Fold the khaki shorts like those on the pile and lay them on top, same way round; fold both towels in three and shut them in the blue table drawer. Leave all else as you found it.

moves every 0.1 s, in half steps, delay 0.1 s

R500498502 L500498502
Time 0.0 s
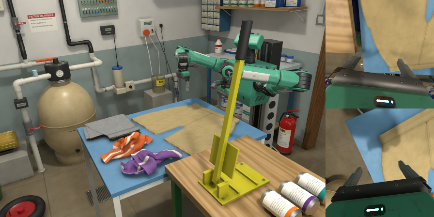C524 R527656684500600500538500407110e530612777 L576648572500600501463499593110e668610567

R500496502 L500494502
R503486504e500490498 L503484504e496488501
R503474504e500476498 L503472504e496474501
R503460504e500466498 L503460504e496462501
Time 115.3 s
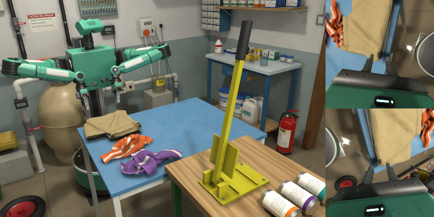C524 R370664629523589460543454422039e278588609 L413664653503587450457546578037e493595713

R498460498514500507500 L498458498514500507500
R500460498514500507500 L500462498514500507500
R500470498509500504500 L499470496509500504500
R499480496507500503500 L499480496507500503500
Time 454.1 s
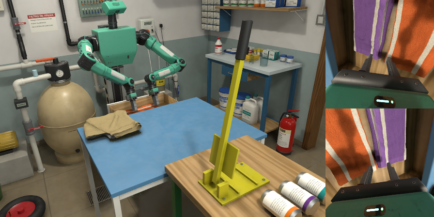C524 R435703708518593467545462419043e365598680 L474703730518593467456538581043e526647818

R497474505509500504500e497470496 L496476503509500504500
R496484503507500503500 L496484503507500503500
R498492502
L498496500
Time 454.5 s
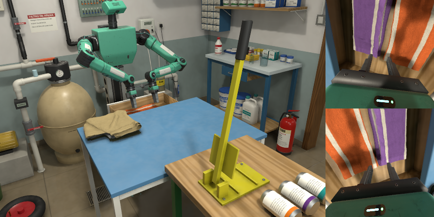C524 R434699709515595473546469417043e364592680 L474699731515595473455531583043e527645815

R498498500
hold
R498500500500500502500 L498498502500500502500
R500504502505500505500 L498502502505500503500
R501508504511500506495 L501508504511500506496
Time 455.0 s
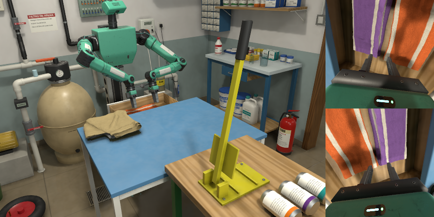C524 R434699709514596474546471416043e365592680 L473699731514596474454529584043e527645815

R501514506516500509500 L501514504516500509500
R501518506520500510496 L501518506521500512493
R504518507523500512500 L502520508523500512500
R504516507525500511496 L502518508523500512496
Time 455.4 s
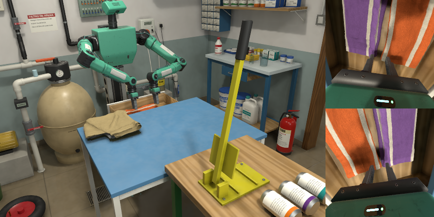C524 R435703710507599486548484413034e365593680 L474702732507599486453516587035e527645814

R504516507525500511500 L500516508523500512500
R504518507523500512496 L502516508523500514495
R504518507523500512500 L502518508523500514500
R504516507523500512500 L502518508523498512500
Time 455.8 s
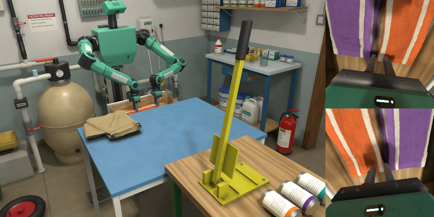C524 R436707711497600506548506412026e366599681 L475707733497600505452494588026e525645810

R501514506518500509500 L499512506518500509500
R501508504511500506500 L499506504511500506500
L499502504
R498498502502500502497 L498500502502500502500
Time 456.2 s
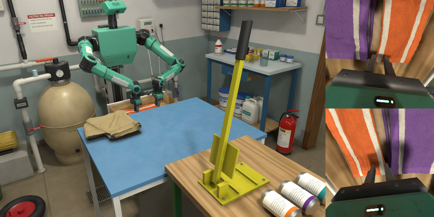C524 R437709712492599515547517414026e367603681 L475709734492599515453483586026e524646808

R498498502500500500500
hold
hold
hold
R501510496 L500510500
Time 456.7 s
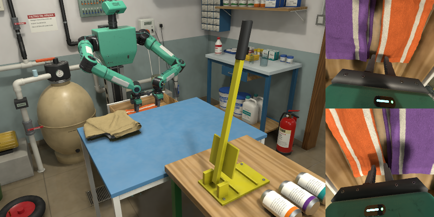C524 R437709712492598515547517414023e367603682 L475709734491598515453482586026e524646807

R503522493 L500520500e497502495
R501528496 L500528500
R498526498 L500526500
R498518498 L498518500
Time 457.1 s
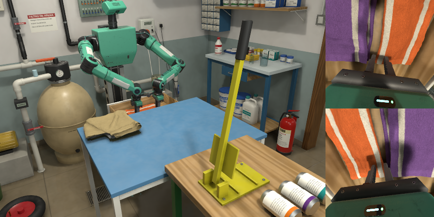C524 R437713711492598515547517414023e368606682 L475713734491598515453482586026e524647807

R498512500 L498512500
R498512500 L498512500
R498514502e509508504 L498514502
R498510502 L498510502
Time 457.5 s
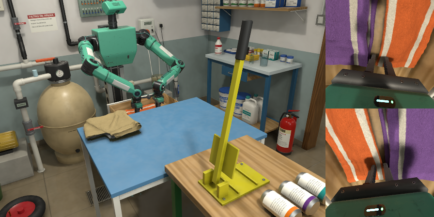C524 R437718711492598515547517414023e369608683 L475718733491598515453482586026e522648807

hold
R498498500
hold
R498498500500500500494 L500498500500500498493
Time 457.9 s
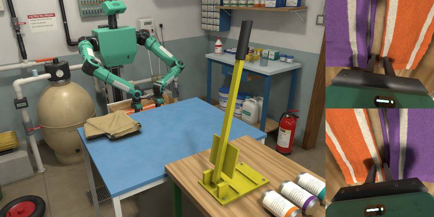C524 R437719711492598515547517414023e369608683 L475719734491598515453482586026e522648807

R498498502500500500496 L498498502
R497498505500500500495 L497498505500500500493
R495500507 L495500507
R495500507500500500495 L495500507500500500495
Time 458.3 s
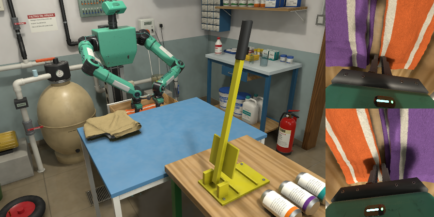C524 R437718712492598515547517414013e369608683 L475719734492598515453482586012e522648807

R495500507 L495498507
R495498505500500500497 L497498505500500500497
R497498505 L497500505
R497498505 L497498505
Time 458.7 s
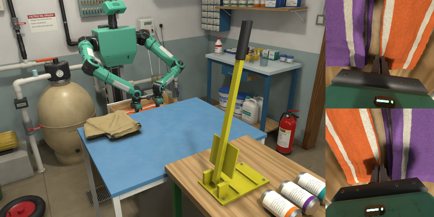C524 R436719713492598515547518414004e369609683 L474719735491598515453482586004e522649808

hold
R498498502500500500497
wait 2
R496482503 L496482503
R495462507 L495462507
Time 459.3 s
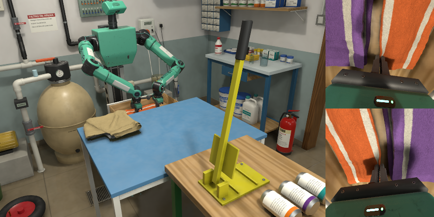C524 R436719713492598515547518414004e369608683 L474718736491598515453482586004e522649808

R494440511498500498500 L492440510498500498500
R493426514 L490426512498500498500
R489422517495500497500 L491422514495500497500
R488424521493500495500 L489424517493500495500
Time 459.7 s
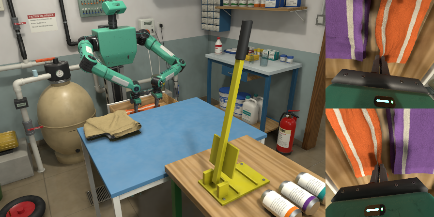C524 R435705715493599514547515413004e365598680 L473705738492599514453484587004e526644810

R490424520491500496500e493438493 L491422516491500496500
R489424517491500498500 L491424514493500495500
R492422512493500497500 L494424509493500495500
R495420507493500495500 L496420503493500495500
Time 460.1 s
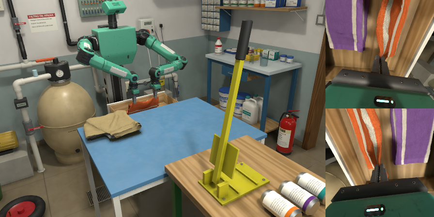C524 R433691719496600508548509413004e364588679 L471691741495600508452491588004e529640811

R497420505 L496420501495500497500
R496420503495500497500 L496420501495500497500e514466481
R498420502495500497500 L498418500495500497500e524446477
R498420502493500497500 L498420498495500497500e529428474
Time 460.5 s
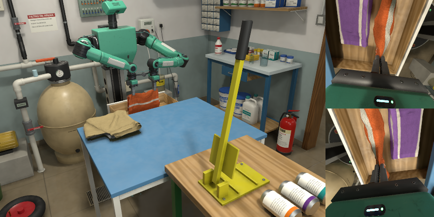C524 R433674720498600504548504412004e360576679 L471674741498600504452496588004e532634809

R500420502493500497500 L500420498496498499500e526426476
R500420500 L500420498494500499500e523428481
R500420498495500497500 L500420498493500497500e518430480
R501420494493500497500e484448509 L501418494495500497500e516426478
